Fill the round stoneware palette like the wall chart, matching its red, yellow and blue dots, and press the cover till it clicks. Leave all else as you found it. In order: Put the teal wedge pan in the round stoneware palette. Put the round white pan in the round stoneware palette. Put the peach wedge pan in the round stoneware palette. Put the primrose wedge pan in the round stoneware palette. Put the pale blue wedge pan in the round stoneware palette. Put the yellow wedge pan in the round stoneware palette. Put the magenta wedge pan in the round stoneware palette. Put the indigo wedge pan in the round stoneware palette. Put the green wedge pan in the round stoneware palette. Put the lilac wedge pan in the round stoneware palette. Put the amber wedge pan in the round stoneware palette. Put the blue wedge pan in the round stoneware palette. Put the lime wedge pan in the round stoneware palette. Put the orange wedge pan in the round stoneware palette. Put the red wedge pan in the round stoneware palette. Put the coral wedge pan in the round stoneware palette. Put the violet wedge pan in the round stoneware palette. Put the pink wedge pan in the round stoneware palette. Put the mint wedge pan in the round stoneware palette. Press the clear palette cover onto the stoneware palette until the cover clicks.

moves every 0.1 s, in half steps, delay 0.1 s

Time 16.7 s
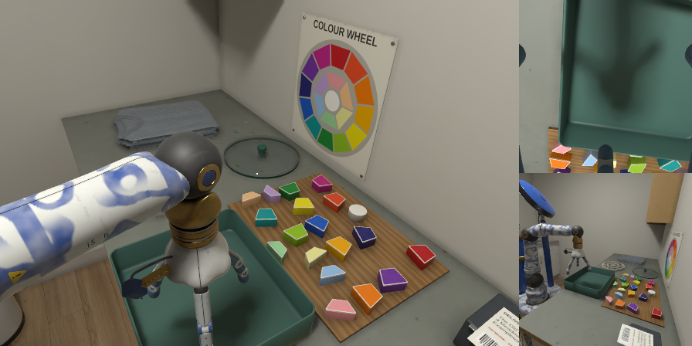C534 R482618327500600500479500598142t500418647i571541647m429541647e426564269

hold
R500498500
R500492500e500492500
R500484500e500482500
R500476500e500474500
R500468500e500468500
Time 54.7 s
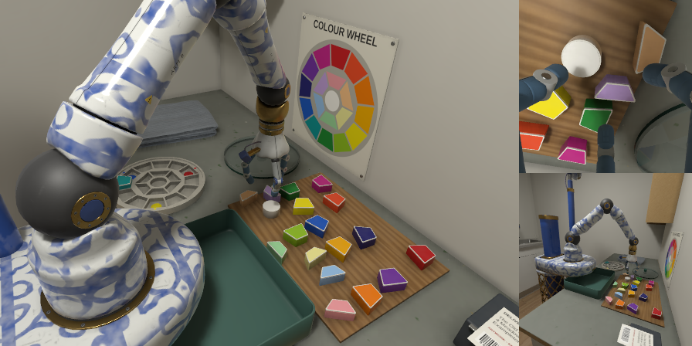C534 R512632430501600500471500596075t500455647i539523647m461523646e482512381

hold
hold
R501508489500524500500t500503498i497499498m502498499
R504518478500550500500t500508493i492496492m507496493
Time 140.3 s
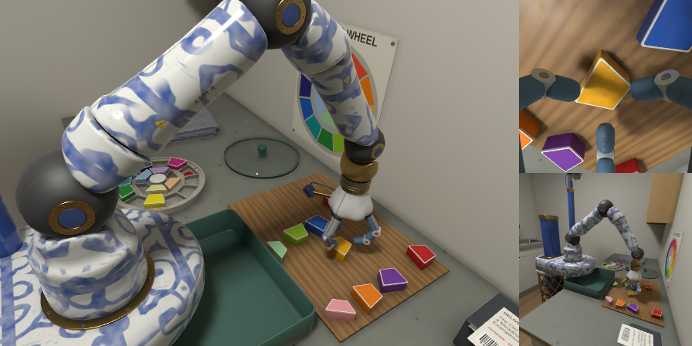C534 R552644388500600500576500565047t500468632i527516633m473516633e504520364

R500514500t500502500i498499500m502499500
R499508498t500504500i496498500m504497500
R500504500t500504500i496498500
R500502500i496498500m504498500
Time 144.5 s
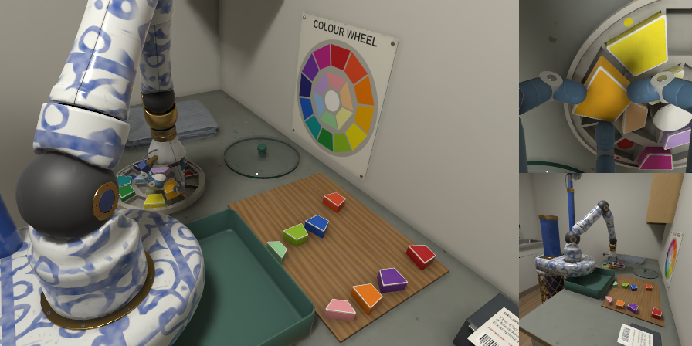C534 R448641434502600500438501579039t500474632i525514633m476514633e457510391

R500500500500500500500
hold
R502508499
R502514499
R502516499
R500514500
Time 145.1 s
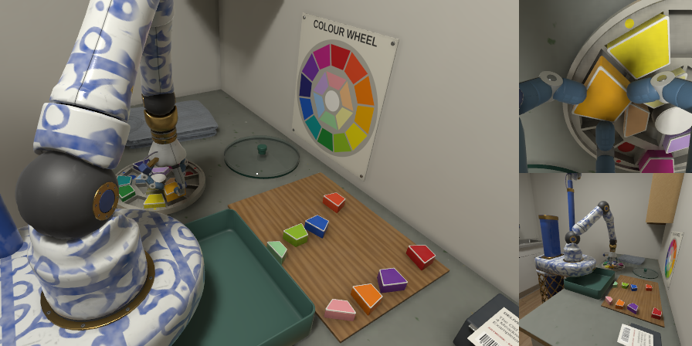C534 R448643434502600500438501579039t500474632i525514633m476514633e457511393

R500512500
R500510500
R500508500t500504498i490497496m510498496
R500506500
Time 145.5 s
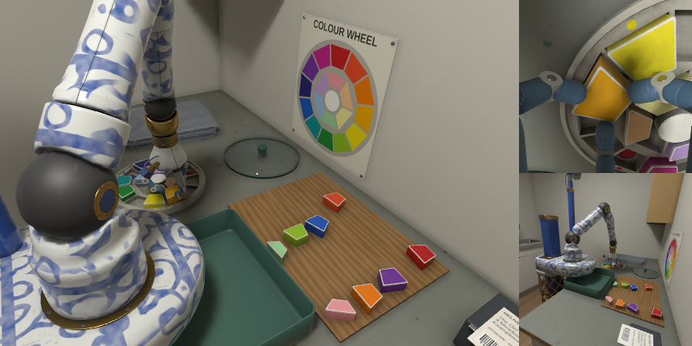C534 R448646434502600500438501579039t500474632i525514633m476514633e457513394

hold
hold
hold
R500504500
R500506500
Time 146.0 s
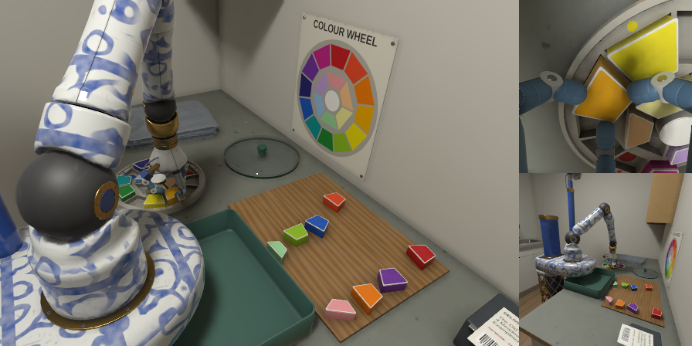C534 R448647434502600500438501579039t500474632i525515633m476514633e457513395

hold
Rt500502499i492498497m507498497
Rt500501500i497499499m503499499
R500496500t500499500i501500500m499500500
R500486500t500498500i501501500m499501500
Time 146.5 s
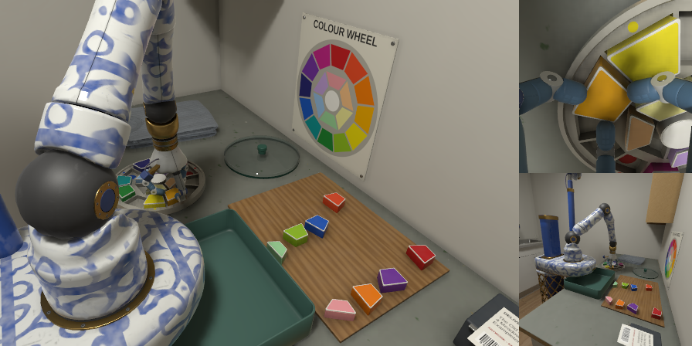C534 R448647434502600500438501579039t500474632i525515633m476514633e457514395

R504476499t500497500i502501500m498501500
R517472495499506498500t500496500i503502500m497502500
R536472489500516500500i502501500
R571468480500530500500t500498500
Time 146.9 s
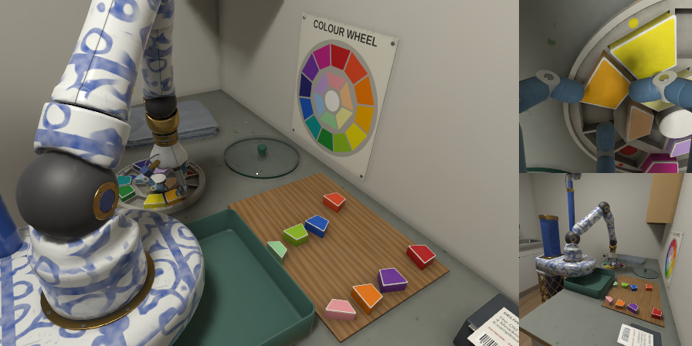C534 R449643434502600500440501580043t500471632i526515633m474515633e457511393

R605462473500544500500
R622466467501550502500
R626474466501552502500
R628482468500554500500
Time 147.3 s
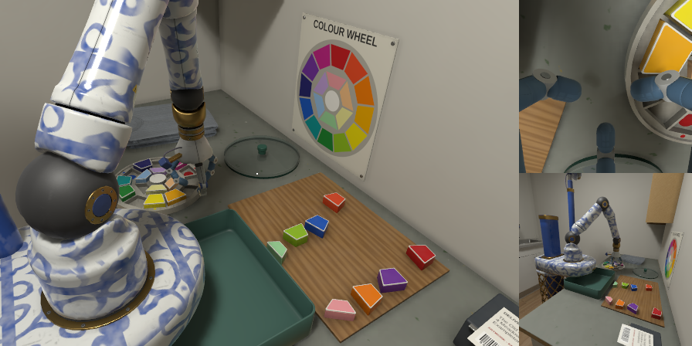C534 R469636428502600500464500593047t500469632i527516633m473516633e466506384

R628488468500554500500
R626496466500554500500
R628506466500554500500
R628510466500554500500
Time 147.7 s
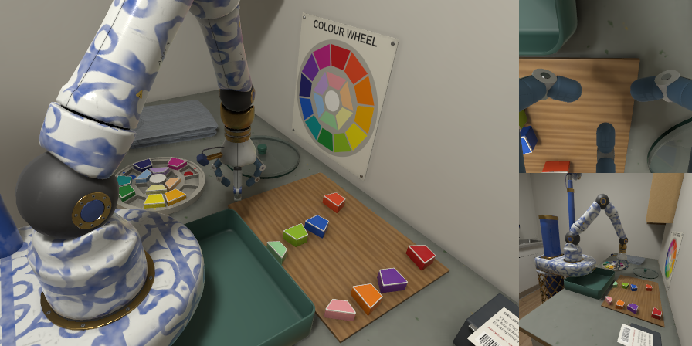C534 R495634421501600500503500600047t500469632i527516633m473516633e477505376

R628514466500552500500
R628516466499552498500
R624518469501552498500
R607524474502546499500
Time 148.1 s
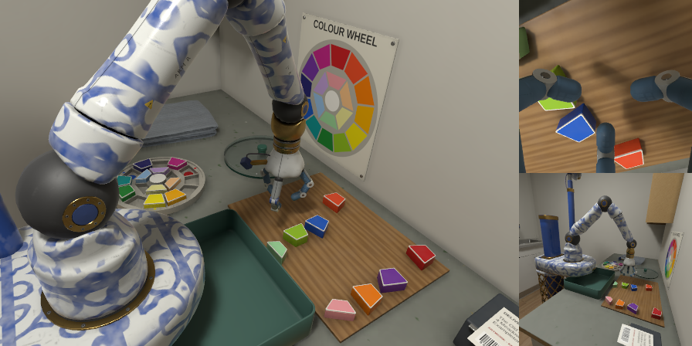C534 R522637413500600500541500591047t500469632i527516633m473516633e489511374

R585530476500536500500
R558526485499524498500
R535518491501514498500
R514508498501506498500
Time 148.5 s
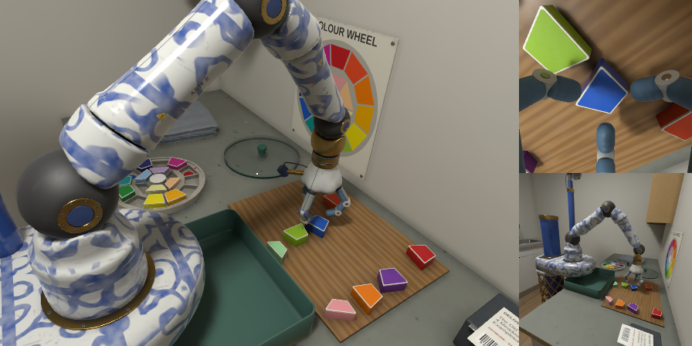C534 R541642408499600500564501577047t500469632i527516633m473516633e498520373

R504502499
hold
hold
R500512500
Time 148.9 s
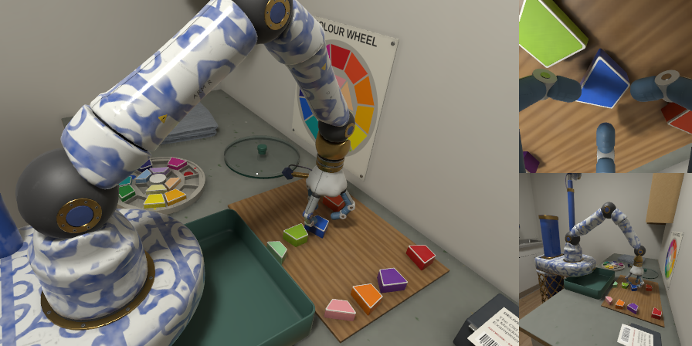C534 R543643408500600500567500575047t500469632i527516633m473516633e499521373

R500524500
R500524500
R498518499t500501500i498499499m503498499
Rt500504500i496498499m505497499
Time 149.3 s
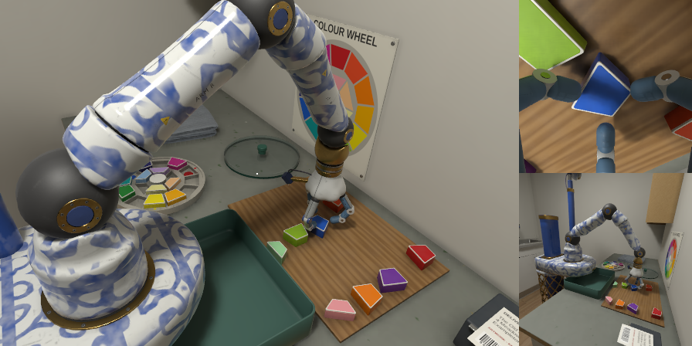C534 R543647408500600500566500575047t500469632i527516633m473516633e500523374

R500504500i496497500
Rt500502500i496497500m504497500
Ri500500501m500500501
Rt500503499i497499499m503499499
Rt500505498i495498497m505498497
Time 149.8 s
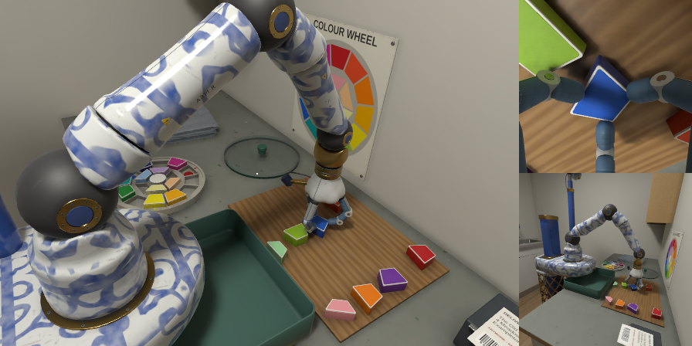C534 R543648408501600500566499575039t500473632i525514633m476514633e501524374

hold
Ri495497497m505497497
R500496500i494497497m506497497
R500490500i493496497m506496497
R500478500t500505498i493496496m507496496
R500468500
R500462500
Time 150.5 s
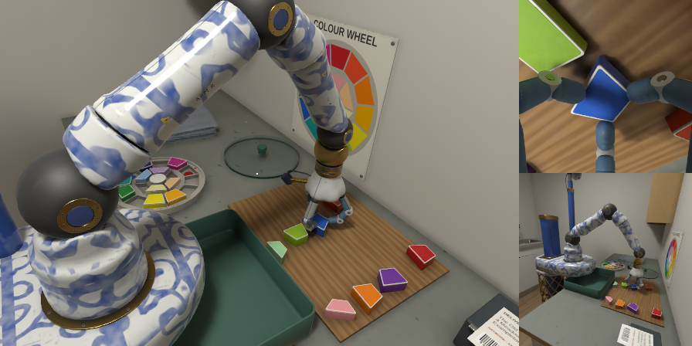C534 R543646408500600500566500575039t500473632i525514632m476514632e500522374

R500462500
R500474500
hold
hold
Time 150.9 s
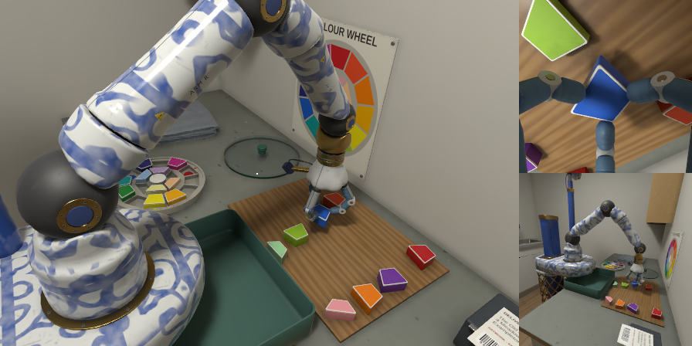C534 R543639408501600500566499575039t500473633i525514632m476514632e498518372

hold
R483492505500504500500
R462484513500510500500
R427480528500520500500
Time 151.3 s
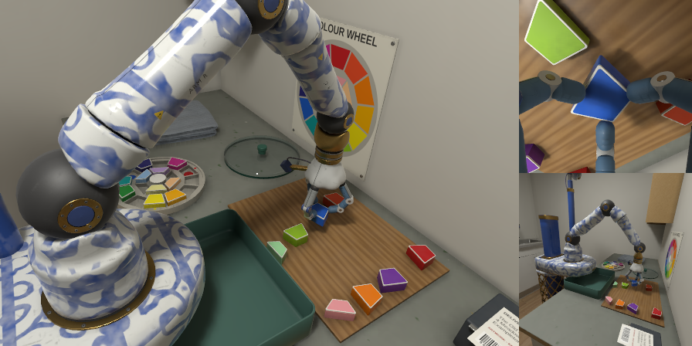C534 R541638408500600500568499573039t500473633i525514632m476514632e497518372

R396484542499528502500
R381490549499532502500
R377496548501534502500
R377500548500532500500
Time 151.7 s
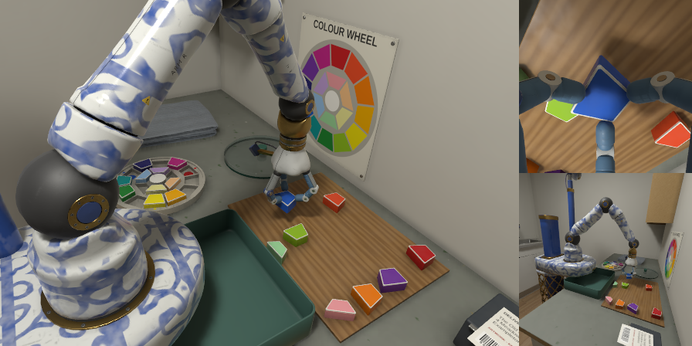C534 R519635417500600500581500558039t500473633i525514632m476514632e485511378

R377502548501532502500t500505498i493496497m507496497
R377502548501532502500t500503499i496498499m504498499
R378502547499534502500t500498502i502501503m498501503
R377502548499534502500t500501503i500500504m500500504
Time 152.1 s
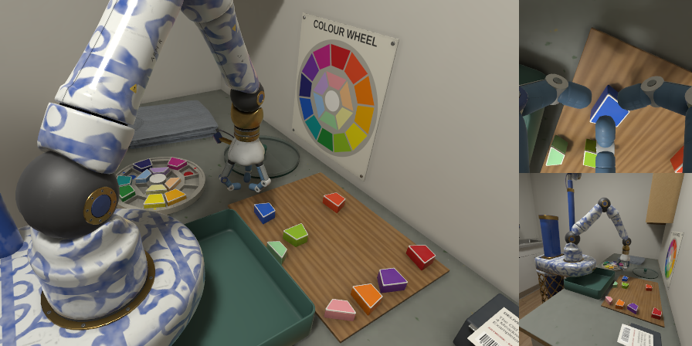C534 R494636428500600501593500537024t500479630i517510629m484509629e470508385

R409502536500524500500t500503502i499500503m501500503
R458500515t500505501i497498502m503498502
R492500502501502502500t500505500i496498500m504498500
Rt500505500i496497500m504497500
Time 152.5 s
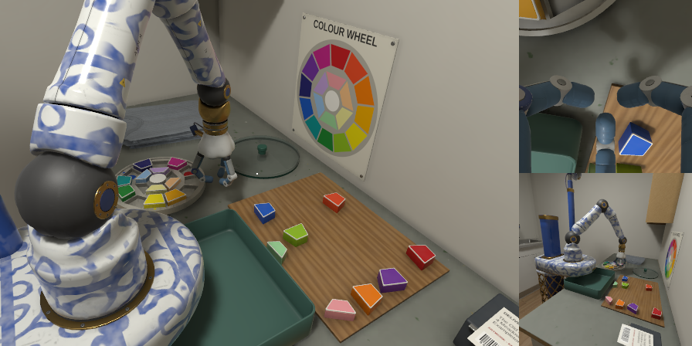C534 R478636434500600500597500524021t500481633i517510633m484509633e458508389

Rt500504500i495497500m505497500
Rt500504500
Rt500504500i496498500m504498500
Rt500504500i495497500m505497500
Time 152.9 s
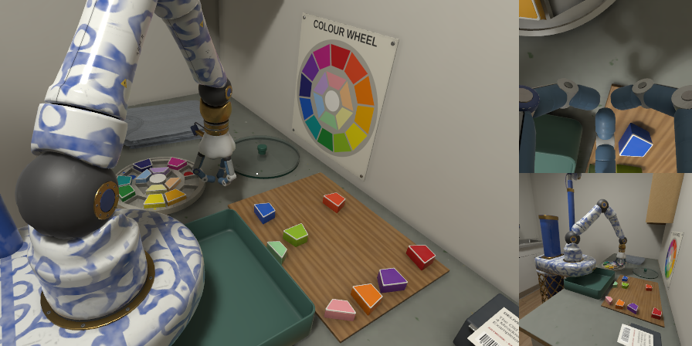C534 R478636434499600500597501524010t500486633i512507633m489506633e459508389

Rt500505500
Rt500505500i495497500m505497500
R503496497t500495500i505503500m494503500
R517490493499498498500t500488501i510506500m489507500
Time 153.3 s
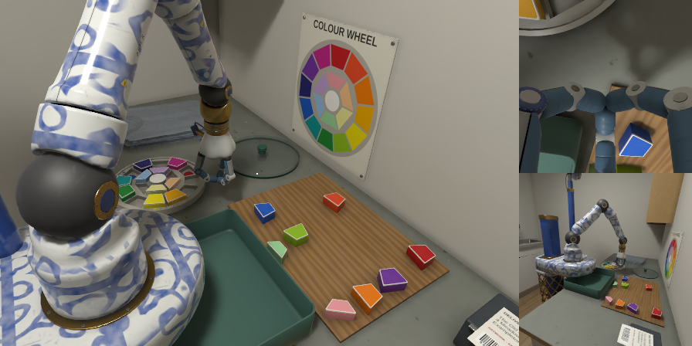C534 R479636434499600500597501524001t500491633i508504633m493504634e459508389

R538486482499494498500t500483501i515509499m484509499
R569486471500488500500t500482501i516509500m484510500
R590494460500484500500m488507500
R600512457499482498500i507504500
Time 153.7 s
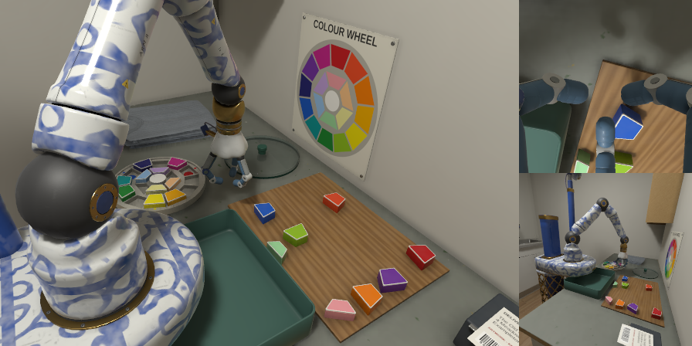C534 R489633429500600500595500530037t500472634i523513633m477513633e463507386

R592528460499484498500
R576538467499488498500t500500499
R555538475500492500500
R535530485500494500500t500500499
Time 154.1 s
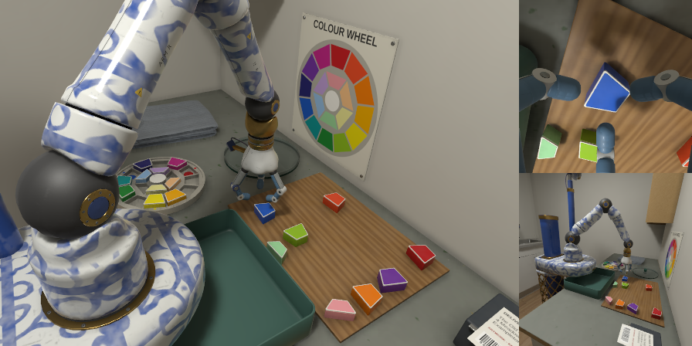C534 R506640421500600500592500540047t500468634i527516633m473516633e475510384

R520518492
R507508496501498498500
hold
hold
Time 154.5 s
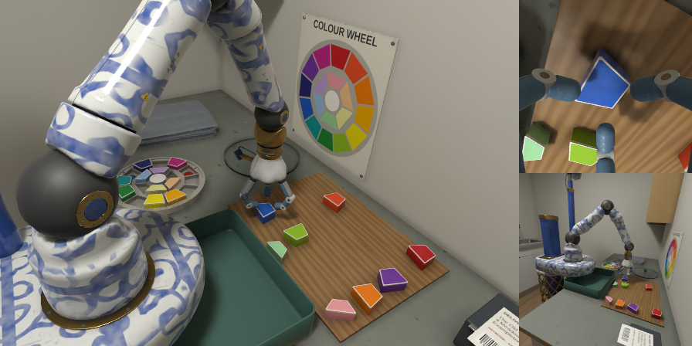C534 R510643420501600500591499542047t500468633i527516633m473516633e480513385

hold
R500512500
R500524500
R500524500
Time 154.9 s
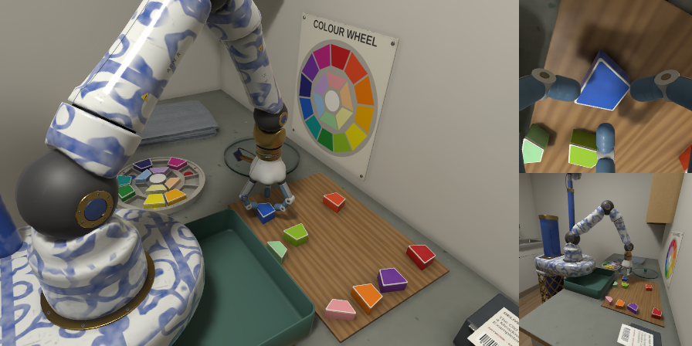C534 R510645420501600500591499542047t500468633i527516633m473516633e480514385

R500516500t500502500i497499500m502499500
R500510500t500504500i495498500m504498500
hold
Ri496497500m505497500
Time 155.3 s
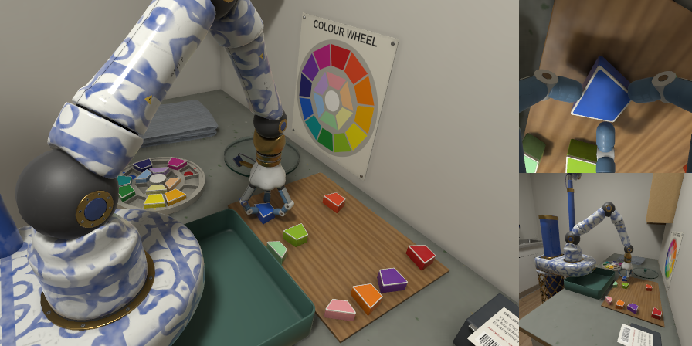C534 R510648420501600500591499542042t500471633i524515633m475515633e481516387

Rt500502500i500499500m501499500
Rt500504499i497498498m504498498
Rt500505498i495497497m505497497
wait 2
R500496500i494497497m505497497
R500490500
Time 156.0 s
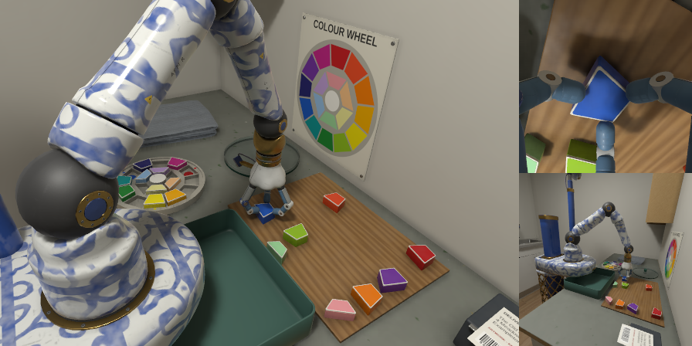C534 R510648420501600500591499542039t500473633i524514633m476514633e481516387

R500478500
R499468498
R499462498
R500462500t500505498i493497497m507497497
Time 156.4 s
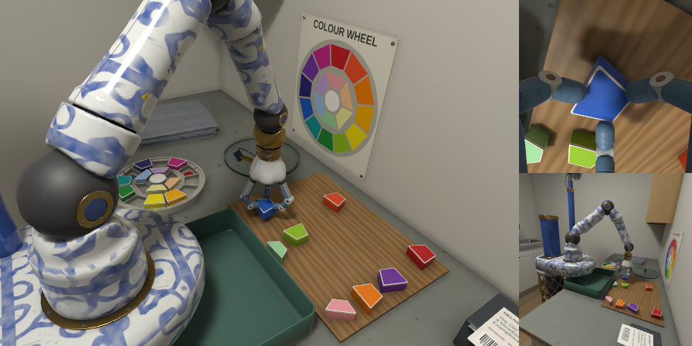C534 R510643420501600500591499542039t500473633i524514633m476514633e480514385

R501476502t500505497i492496496m507497496
R500490500t500506497m508497496
hold
Ri491496495
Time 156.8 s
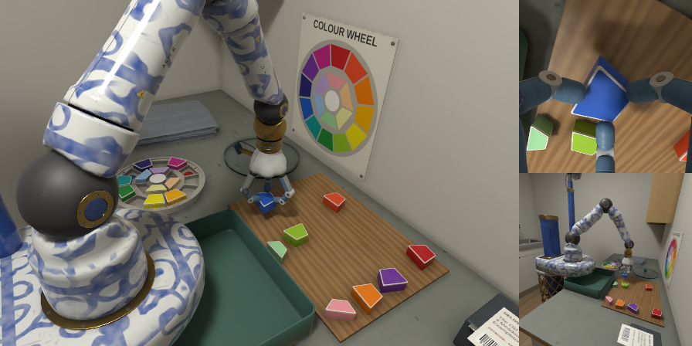C534 R510639420501600500591499542039t500473633i524514633m476514633e478511383

R496498501
R483492507498504501500
R461484516499510502500
R422482532501518502500
